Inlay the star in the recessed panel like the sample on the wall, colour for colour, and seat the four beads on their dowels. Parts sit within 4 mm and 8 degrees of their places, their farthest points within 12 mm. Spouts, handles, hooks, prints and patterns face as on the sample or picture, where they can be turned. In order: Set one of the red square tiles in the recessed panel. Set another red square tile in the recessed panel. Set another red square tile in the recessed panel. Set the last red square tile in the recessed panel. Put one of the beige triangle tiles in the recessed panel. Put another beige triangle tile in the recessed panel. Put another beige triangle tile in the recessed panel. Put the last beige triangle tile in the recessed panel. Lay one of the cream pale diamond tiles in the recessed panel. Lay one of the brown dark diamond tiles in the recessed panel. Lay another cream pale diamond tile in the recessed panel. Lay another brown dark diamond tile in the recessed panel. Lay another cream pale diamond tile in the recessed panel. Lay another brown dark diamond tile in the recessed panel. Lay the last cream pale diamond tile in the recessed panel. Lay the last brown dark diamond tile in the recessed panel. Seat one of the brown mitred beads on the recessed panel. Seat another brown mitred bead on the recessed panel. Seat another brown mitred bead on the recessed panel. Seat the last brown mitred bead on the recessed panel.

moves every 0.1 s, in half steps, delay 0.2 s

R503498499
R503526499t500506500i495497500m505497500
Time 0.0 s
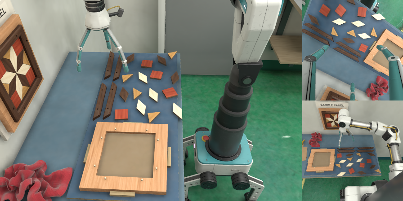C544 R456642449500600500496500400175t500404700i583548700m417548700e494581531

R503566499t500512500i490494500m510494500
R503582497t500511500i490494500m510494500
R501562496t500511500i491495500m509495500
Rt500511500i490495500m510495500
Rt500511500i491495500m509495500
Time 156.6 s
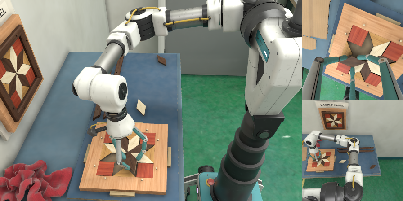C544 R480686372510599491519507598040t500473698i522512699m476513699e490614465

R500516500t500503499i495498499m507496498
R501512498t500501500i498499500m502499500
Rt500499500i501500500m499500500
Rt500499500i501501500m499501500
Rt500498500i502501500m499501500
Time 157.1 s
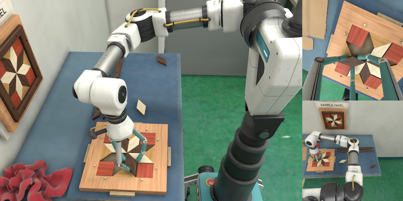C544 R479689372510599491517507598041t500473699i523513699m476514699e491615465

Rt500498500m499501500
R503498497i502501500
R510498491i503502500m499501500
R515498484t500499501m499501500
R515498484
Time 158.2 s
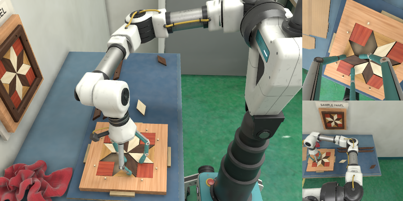C544 R481689370510599492517507598050t500469700i527515699m473516699e490615463

R501462503t500498500i501501500m498501500
R503462514
R504472534502502501500
R507486565503504503500
R508492595505504504500
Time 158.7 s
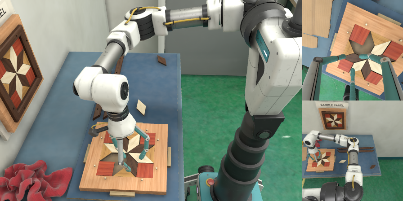C544 R481684371510599492517507598053t500467700i528516699m472517699e490613464

R511496616504504506500
R512496625505504504500
R513498627505504504500
R515498628507504505500
R514498630507504505500
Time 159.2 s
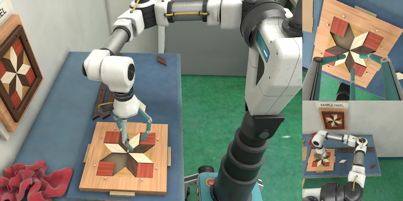C544 R482683392507600493520505598053t500467699i528516699m471517699e494611481

R514498630507504505500
R512498629505504504500
R513500627505504504500e570484606
R512508625507502505500e575484602
R513516621507502505500
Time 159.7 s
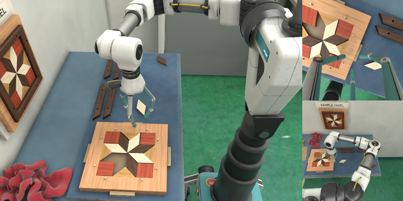C544 R484683421503600497522503597053t500467699i528516699m471517699e507608509

R512528601507502505500
R510536575
R506530541
R502516518502502501500
hold
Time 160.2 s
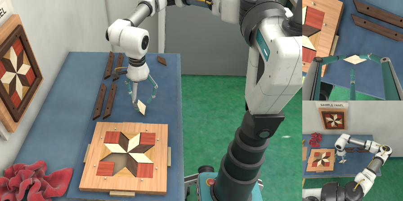C544 R486688441500600500524500597053t500467699i528516699m471517699e519608522

R503500499
hold
hold
hold
R501512498
R501524498
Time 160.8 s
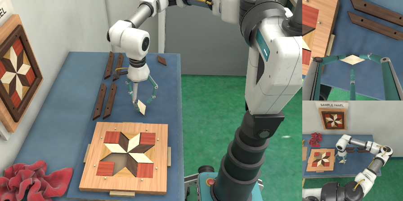C544 R486689442500600500525500597053t500467699i528516699m471517699e519608523

R503530499
R503522499
hold
hold
R501500498
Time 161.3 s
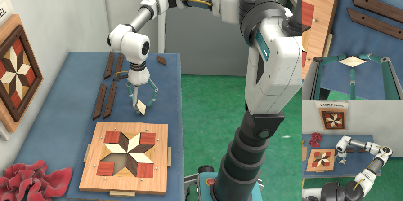C544 R486694442500600500524500597053t500467699i528516699m471517699e519610523

Rt500503500i498499500m502499500
Rt500508500i493496500m507496500
Rt500502500i499500500m501499500
Rt500505499i494496499m506496499
Rt500508498i490494498m510494498
hold
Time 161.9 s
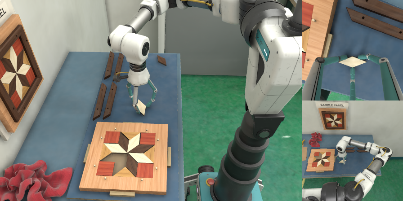C544 R486694442500600500524500597045t500472699i525514699m475515699e519610523

Ri491496498m510494498
Ri492497498m510494497
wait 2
R503480497
R502462494
R497448480498508499500
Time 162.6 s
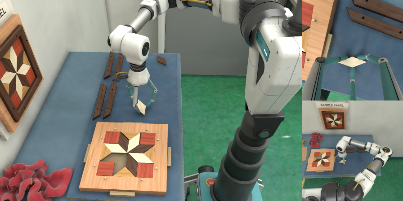C544 R486694442500600500524500597039t500474699i522512699m476514699e519610523

R492446459499516497500
R483452423497526497500
R476462390495534496500e431496424
R471476364493540495500i491498498e421504403
R468486355493542495500e422508395
